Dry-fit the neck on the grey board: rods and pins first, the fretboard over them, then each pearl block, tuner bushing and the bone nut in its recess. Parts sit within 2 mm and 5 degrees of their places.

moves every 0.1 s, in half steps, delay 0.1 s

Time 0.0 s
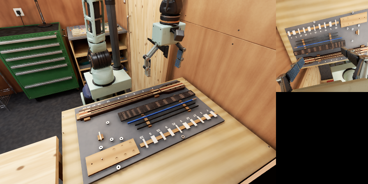C539 R526574375500600500412500452138e453500425

hold
R500496500
R500484500e500484500
R500468500e500466500
R500456500e500456500
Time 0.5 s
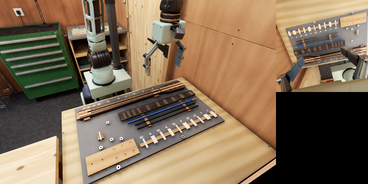C539 R526571375500600500412500452138e453499425

R500448500e500456500
R500448500e500458500
R500456500e500460500
R500462500e500460500
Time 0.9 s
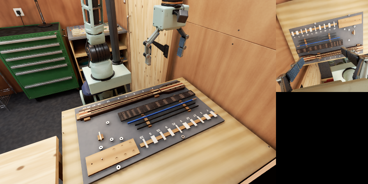C539 R526560375500600499412500452138e453489425

R500460500e500458500
R500460500e500458500
R500460500e500458500
R500466500e500458500
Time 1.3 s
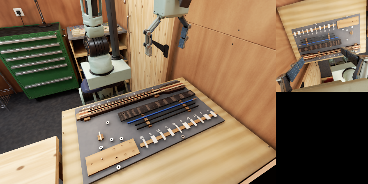C539 R526551375500600499412500452138e453481425

R500480500e500466500
hold
hold
hold
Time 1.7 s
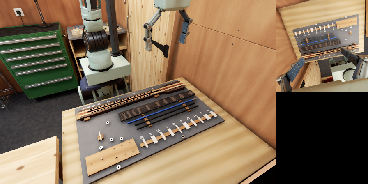C539 R526548375500600500412500452138e454474425

hold
hold
B499501500
B495506500
B490513500
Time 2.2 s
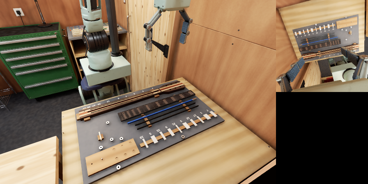C539 R526548375500600500412500452138e454474425

B485520500
B480526500
B477530500
B475533500
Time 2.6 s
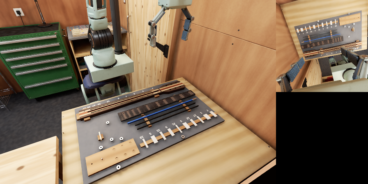C539 R531548386500600500412500452138e458474434

B474533500
B475532500
B477529500
B480526500
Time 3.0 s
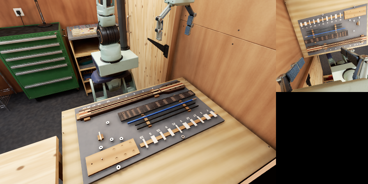C539 R539548403500600499412500452138e465474450

B484520500
B489514500
B495506500
hold
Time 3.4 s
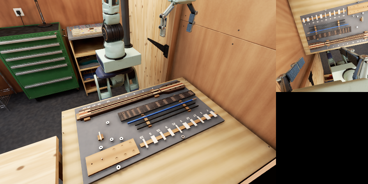C539 R543548412500600499412500452138e470474461

hold
hold
hold
hold
hold
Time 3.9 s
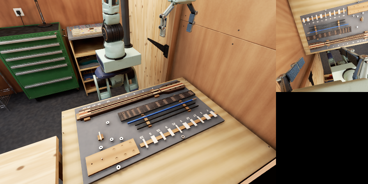C539 R543548412500600499412500452138e470474461

R493512486500494500460
R486524472500486500460
R481534463500480500460
R479540462500472500460
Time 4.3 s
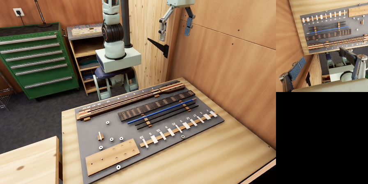C539 R541551408500600500416500446127e470474460

R479546462500468500460
R479550458500466500460
R479554458500464500460
R478556460500464500460
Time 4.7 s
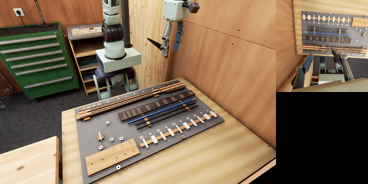C539 R536561399500600500431500427070e471475457

R480558461498464499460
R480556461498464499465
R481556463500464500500
R481560463500464500500
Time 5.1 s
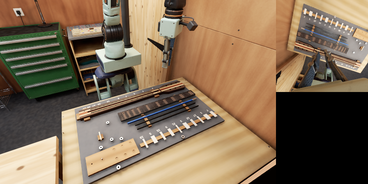C539 R532574391500600500454500411014e472476450

R483560464498464499500
R482560466498464499500
R481562468500464500500
R483562469500464500500
